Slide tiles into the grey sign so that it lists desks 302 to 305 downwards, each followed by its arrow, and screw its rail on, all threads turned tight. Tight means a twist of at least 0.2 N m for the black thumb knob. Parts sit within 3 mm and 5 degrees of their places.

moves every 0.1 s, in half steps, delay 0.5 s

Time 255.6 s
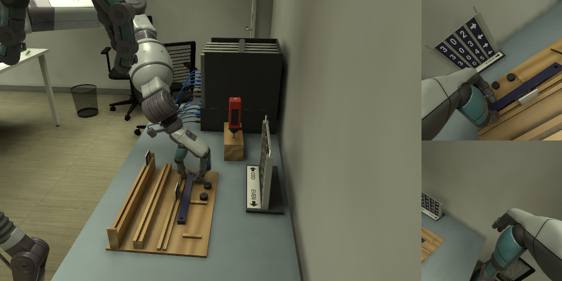C529 R461526346500600500600500493119t521486652i530630654m506630655e334468288 L484658476491600501401491508019t521468653i530428655m505429655e424542569

Lt501490498
hold
hold
L503500500
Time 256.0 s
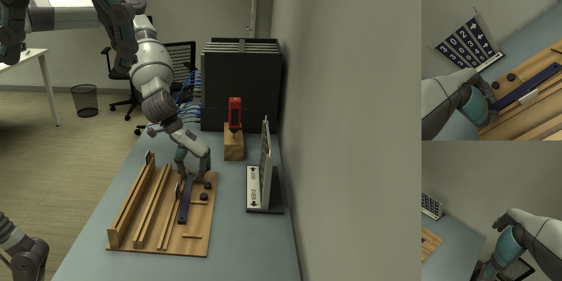C529 R461526346500600500600500493119t521486652i530630654m506630655e334468288 L484658476491600501401491508018t521467653i530429655m506430654e424542569

L504498501
L507498500
L508498499
L508500499
L508500499
hold
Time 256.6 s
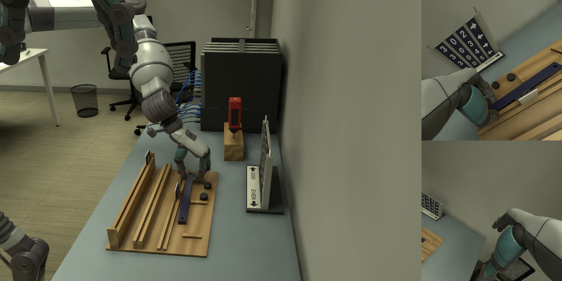C529 R461526346500600500600500493119t521486652i530630654m506630655e334468288 L484658476491600501401491508017t521467653i530429655m506430655e424542569

Lm500501500
Lm500502499
hold
hold
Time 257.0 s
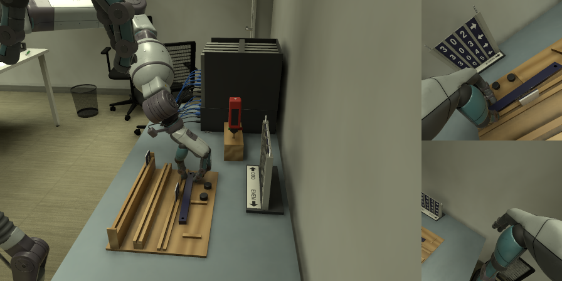C529 R460525346500600500600500494119t521486652i530630654m506630655e334468288 L485658476491600501401491508018t521469654i530431654m506431654e424542569

L500500500t501491498i500499499m500497500
L494500501t500495499i500491500m500490500
Lt500499500i500486501
Lt500501500i500487500m500487500
L500496500i500492500
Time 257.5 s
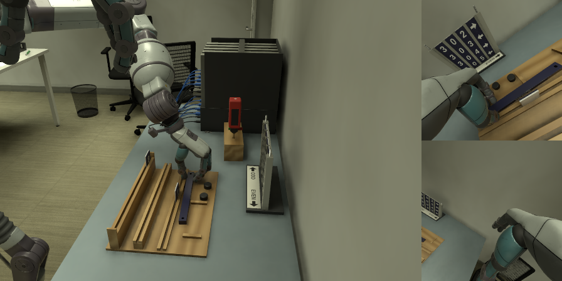C529 R460526346500600500600500493119t521486652i530630654m506630655e334468288 L485658476491600501401491508018t521469654i530431654m506432654e424542569

L498494499i500497500
hold
L500500500i500501500
Lt500497500m500501500
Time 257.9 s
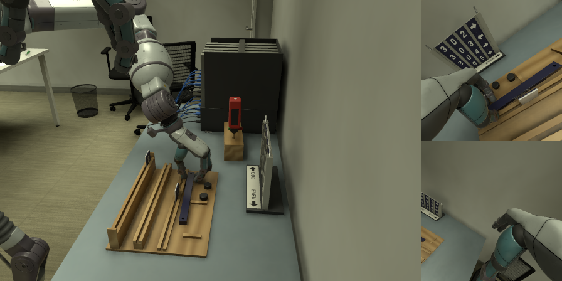C529 R461526346500600500600500493119t521486652i530630654m506630655e334468288 L484658476491600501401491508026t521467653i530420655m506423654e424542570

Lt500494500i500505500m500504500
Lt500495500
Lt500496500i500505500m500504500
Lt500501500i500505500m500504500
